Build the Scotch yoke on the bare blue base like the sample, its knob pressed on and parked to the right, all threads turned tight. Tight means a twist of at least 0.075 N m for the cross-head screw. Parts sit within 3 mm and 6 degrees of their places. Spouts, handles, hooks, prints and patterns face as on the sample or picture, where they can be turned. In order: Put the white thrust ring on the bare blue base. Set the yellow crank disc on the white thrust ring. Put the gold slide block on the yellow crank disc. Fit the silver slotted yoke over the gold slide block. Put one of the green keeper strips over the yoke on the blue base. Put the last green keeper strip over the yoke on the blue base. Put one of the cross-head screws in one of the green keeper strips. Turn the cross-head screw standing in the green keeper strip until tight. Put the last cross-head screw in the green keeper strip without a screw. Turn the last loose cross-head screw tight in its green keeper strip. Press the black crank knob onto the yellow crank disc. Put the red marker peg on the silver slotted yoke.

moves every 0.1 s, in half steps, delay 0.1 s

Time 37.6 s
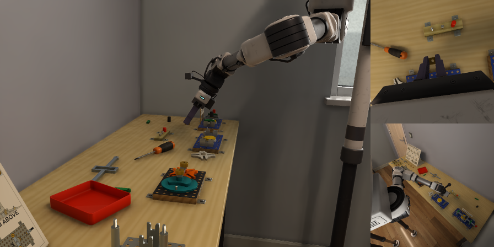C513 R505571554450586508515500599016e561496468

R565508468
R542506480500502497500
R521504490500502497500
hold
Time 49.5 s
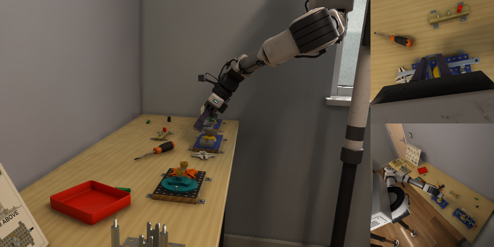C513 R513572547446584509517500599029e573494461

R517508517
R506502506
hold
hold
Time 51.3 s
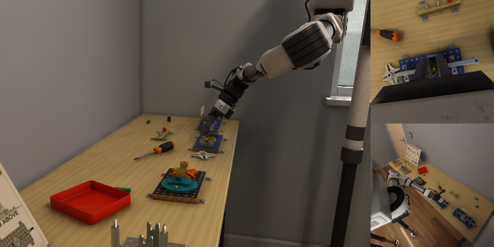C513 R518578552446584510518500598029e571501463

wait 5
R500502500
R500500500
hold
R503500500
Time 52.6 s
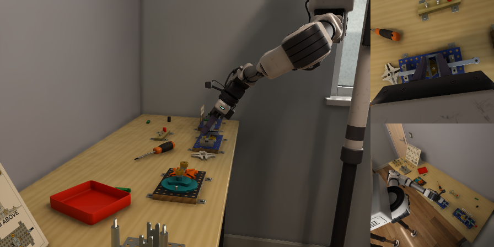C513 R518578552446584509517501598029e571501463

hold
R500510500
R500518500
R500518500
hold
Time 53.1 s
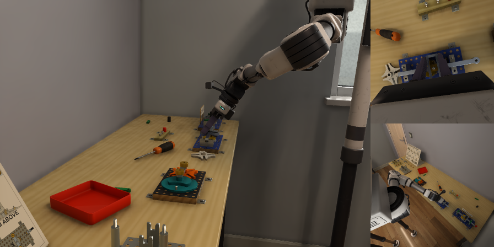C513 R518579552446584507518503598029e571502464

hold
R500506500
R500502500
R500500500507500498500
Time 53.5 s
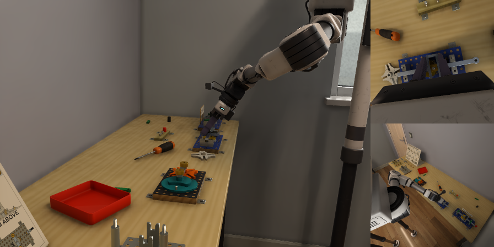C513 R518579552446584507518503598029e570502464

R500502500
hold
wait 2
R499502501503502500500
hold
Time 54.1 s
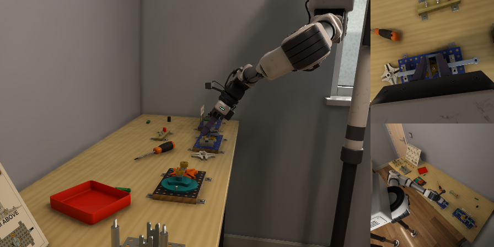C513 R518579552446584509518501598029e571502463

hold
hold
hold
R499504499
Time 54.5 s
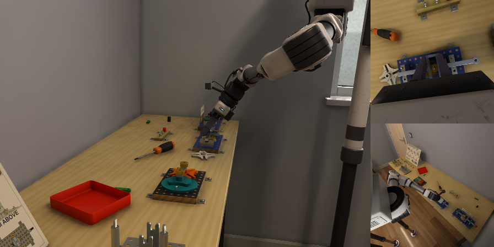C513 R518579552446584510518500598029e572502463

R499508499
R500508500
hold
hold
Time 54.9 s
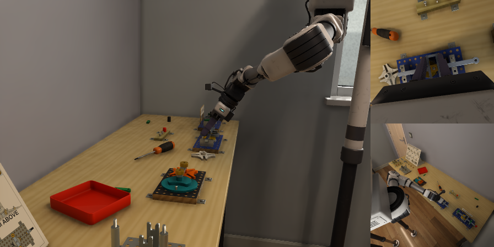C513 R518580552446584510518499598029e572503463

hold
hold
hold
R500504500499500499518
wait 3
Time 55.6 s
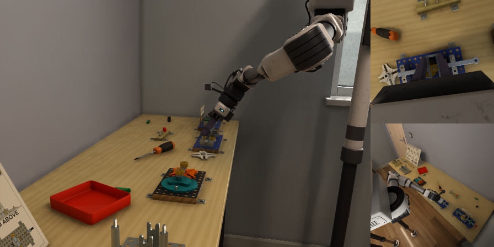C513 R518580552447584511518499598029e573503463

hold
hold
hold
hold
R499484499
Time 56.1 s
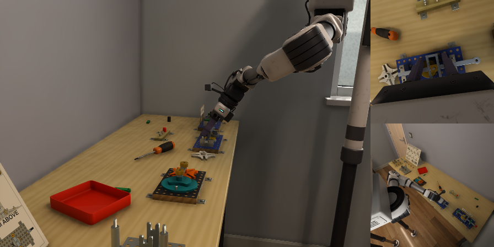C513 R518580552447584510518500598047e572503463

R497466494
R488456475e512448484
R475460451
R463476426
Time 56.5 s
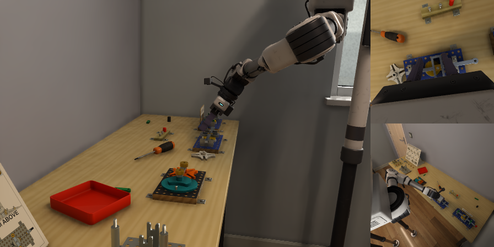C513 R517575550447584510518500598047e573497461

R456492410499498499500
R450498402
R449498400500498497500e534442488
R450500402e523438494
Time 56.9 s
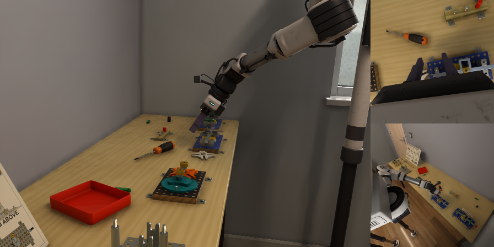C513 R507571530447584509517500598047e582485456

R450500402e516444498
R452500400500498500500e509452503
R452498400
R453500402500498497500
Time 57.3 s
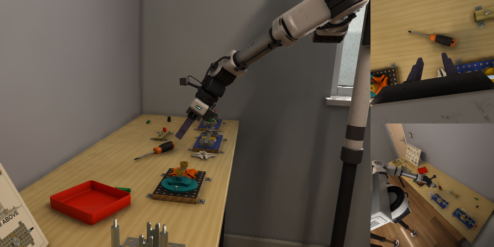C513 R496571509448585509516500599047e586474456

R452502403
R450500402499498499500e487486507
R450500402e501522496
R452502403e500532494
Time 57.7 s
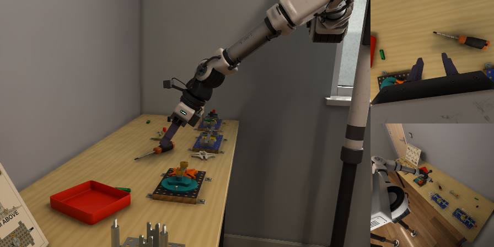C513 R485571489449586508515500599047e584466458

R453504402500498497500e496534496
R452502403
R452504403
R450504402
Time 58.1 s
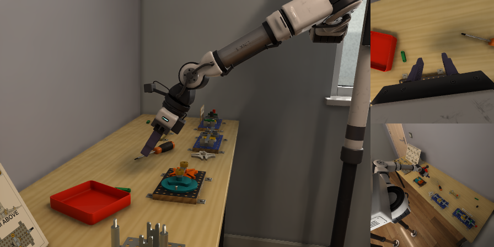C513 R475572468450586507514500599047e583474457

R450504405499498499500
R458512417
R465522433
R479532455
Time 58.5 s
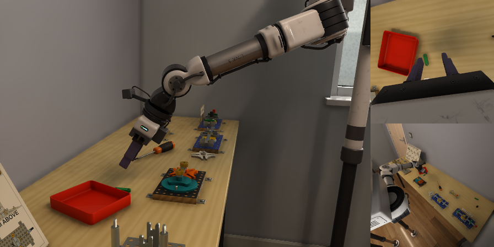C513 R466573452450587507513500599047e578487458

R490530479
R497520494
hold
hold
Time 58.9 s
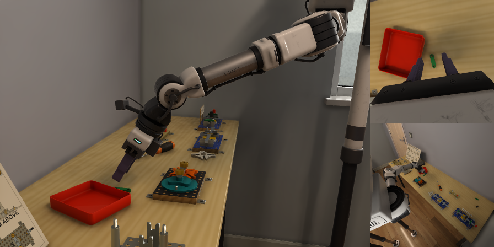C513 R463579445450587506513500599047e575494460

hold
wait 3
R500512497501498499482
R500526494
R499532496500498500500
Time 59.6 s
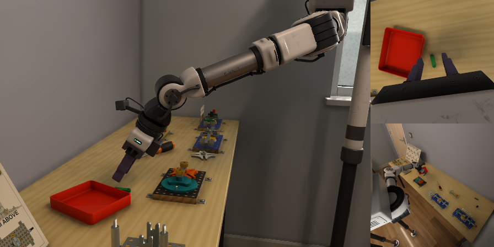C513 R463580445450587506512500599047e574495460

R499528499
R499524499
R500520497
R500512500
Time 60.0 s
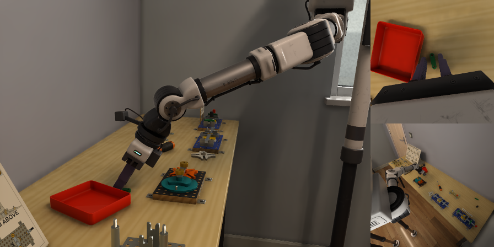C513 R463585445450587506511500599029e573499462

hold
hold
hold
R501500499500498500471
hold
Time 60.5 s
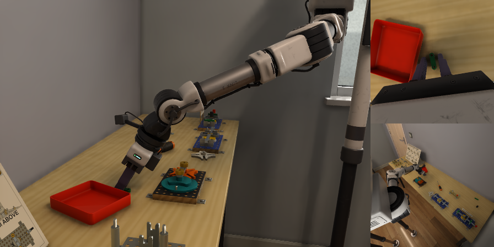C513 R463587445450587506511500599029e573500462

R500500500500500500500
hold
hold
hold
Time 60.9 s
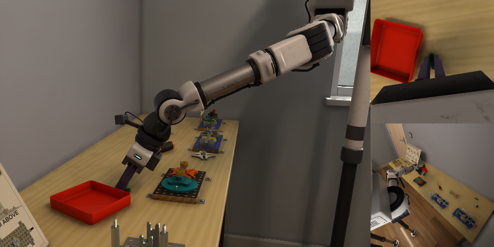C513 R463587444450587505511500599012e573500462

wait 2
R503486503
R507470510
R522458535
R535458562500502500500
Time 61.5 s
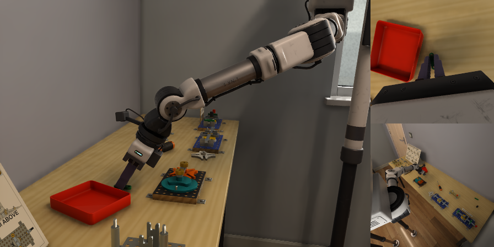C513 R463586445450587505511500599011e574497461

R548458577
R552458584500504500500
R555462590
R557468591
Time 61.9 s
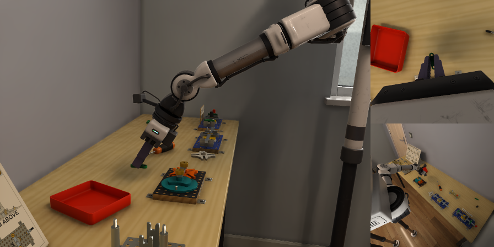C513 R473576460450586505512501599011e582481457

R558474592501502499500
R558480592501504499500e527462498
R557486594e538496489
R557488594e537508488
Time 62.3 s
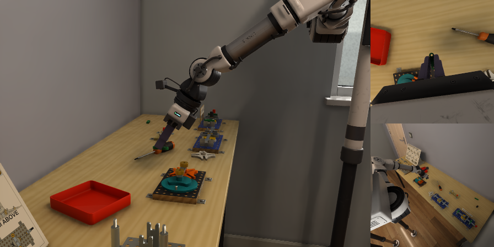C513 R485570479451587507514500599011e586466457

R557490594500502500500
R557494594
R557500594500504500500
R557504594
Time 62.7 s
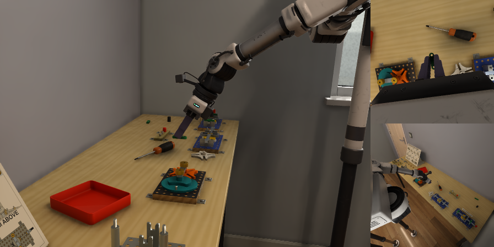C513 R496568496451587507515501599011e593469455

R558512592e504546493
R557518591503502500500e496548496
R552522587
R548522580500502500500
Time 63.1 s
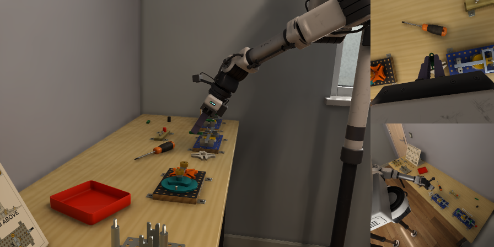C513 R508569515451587508517500599011e594478453

R538520562
R525514541500502500500
R513506518
R504502504
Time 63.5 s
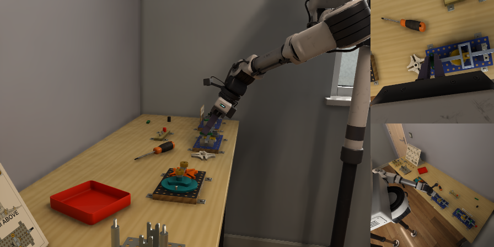C513 R518573531451586509518500598011e592489454

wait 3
R500500500
hold
hold
R500506500
R500512500
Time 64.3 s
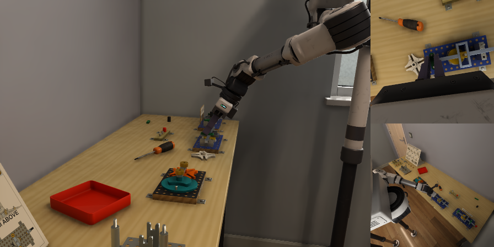C513 R518574531451586509519500598011e592489454

R500512500
R500510500
R500506500
hold
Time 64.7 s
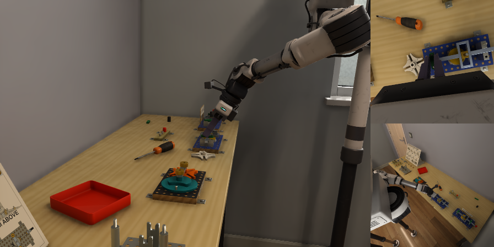C513 R518576531451586509519500598011e592491454

hold
R500506500
R500512500
hold
hold
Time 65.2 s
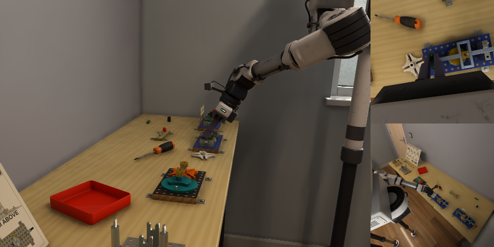C513 R518577531451586509519500598011e591493454

hold
R500502500500500500518
hold
hold
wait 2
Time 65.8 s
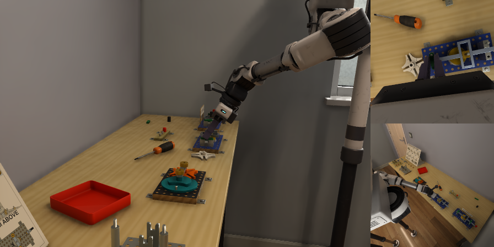C513 R518578531451587509519500598018e592493454

hold
hold
hold
R496486507500504500500e486480503
R488472519500508500500
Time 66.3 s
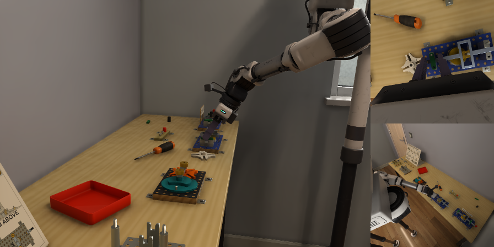C513 R518578531451587509519500598029e592493454

R471464547499520499500
R453466574500532497500
R442478591500540497500
R439488597500542500500
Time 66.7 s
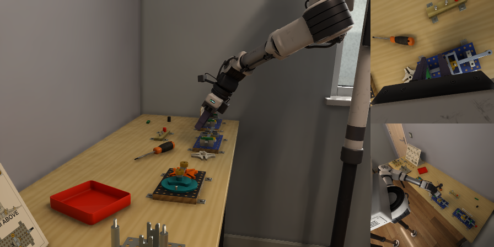C513 R511571543454587517535500594029e580486457

R439496600500544500500e395474563
R438500599499544499500e398468568
R438502599499544499500e404476577
R439502600500544500500e412476579
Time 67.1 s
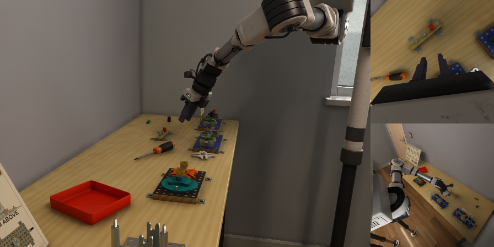C513 R499570564462588530563500578029e558481470

R441506599500542500500e418484588
R439504597499542499500e428498586
R441506599499544499500e435518587
R441504599499544499500
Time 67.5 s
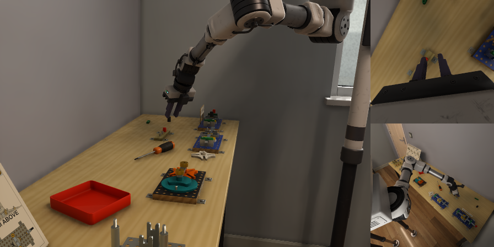C513 R486571585474588539584500555029e541478488

R441508596499544499500
R441508596500544500500
R442512594500544500500
R444518593499544501500
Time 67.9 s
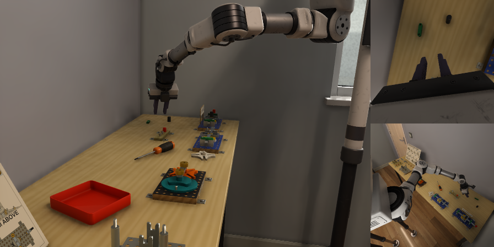C513 R474573605488589545597500526029e530487506

R446526587499540501500
R450532577499536501500
R463530559499528501500
R475522537499518501500
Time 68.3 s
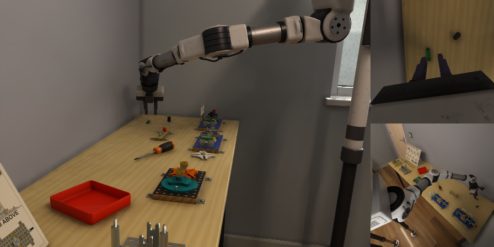C513 R463579623501589546600499498029e525500531

R488510516499508501500
R494504503
hold
R499500499
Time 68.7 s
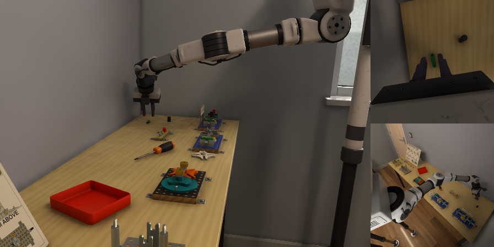C513 R461581626504589545600500492029e525504542

R499500499500500500500
hold
R500500500
hold
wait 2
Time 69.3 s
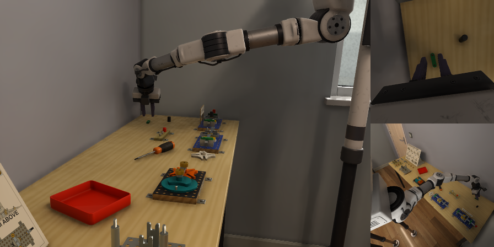C513 R461581626504589545600500492029e525504542

R500510500
R499522501
R499526501500498500500
R500522503
R500520500
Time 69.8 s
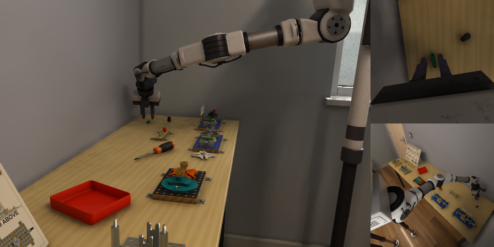C513 R461584626503589545600500493029e525506544

R500518500
R500512500
hold
hold
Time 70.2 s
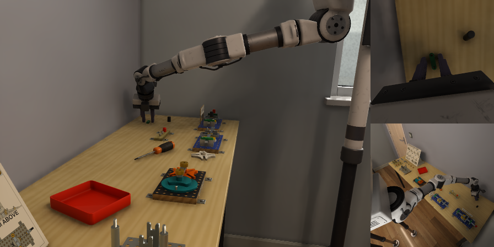C513 R461588626503589545600500493029e526508545

R500500500500500500472
hold
hold
hold
hold
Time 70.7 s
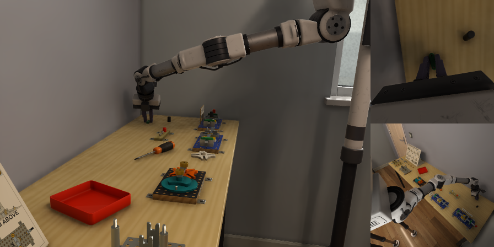C513 R461588626503589545600500493012e526508545

hold
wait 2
R503486497500498500500
R508472491500494500500
R524462473500482500500
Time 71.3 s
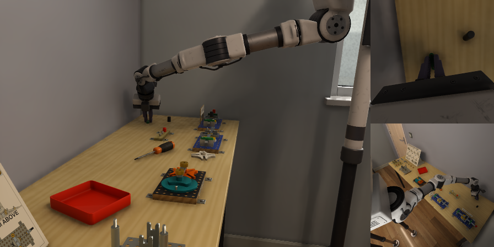C513 R461587626503589545600500494011e526507544

R546464455500470500500
R561464440500460500500
R570466434500456500500
R572470431500452500500
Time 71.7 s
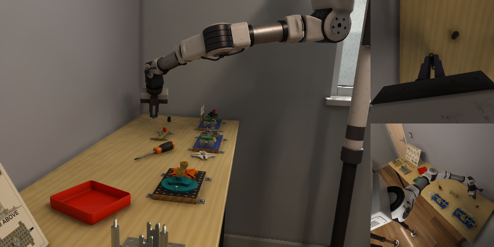C513 R469579618493589545599501513011e525497524

R574474429501452499500
R575480428501452499500
R577484427501450499500e532440439
R577488427500450497500e537470430
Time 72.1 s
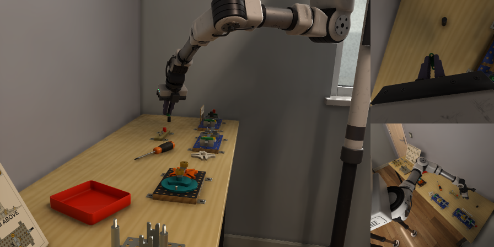C513 R484573603478589540589501546011e530478506

R577490427499450499500
R575492425500450500500
R574494427500448500500
R575500425500448500500
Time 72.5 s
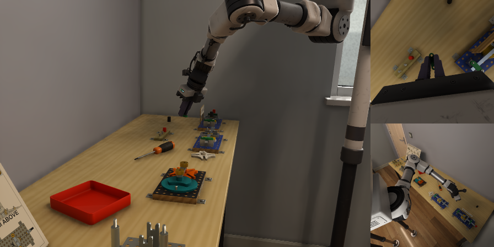C513 R500571587466589530567500574011e538475491

R575506425500450500500e544536443
R572512428500452500500e542536451
R567514434500456500500e536536460
R553512448500466500500
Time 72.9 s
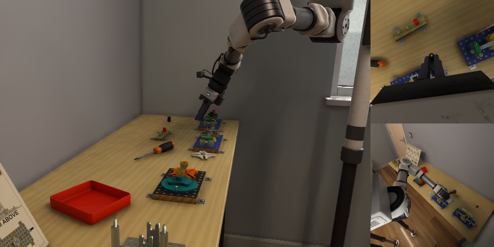C513 R516572571458589517537500593011e548483479

R536510465499478499500
R518506481499488499500
hold
hold
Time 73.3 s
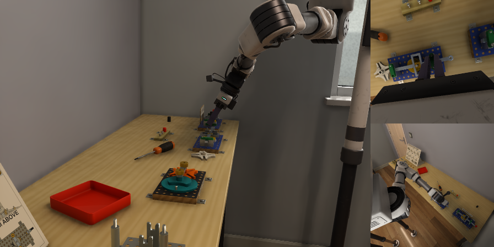C513 R524574563455589509519500598011e553487474

hold
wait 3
R503506500
R503512500
R501514499
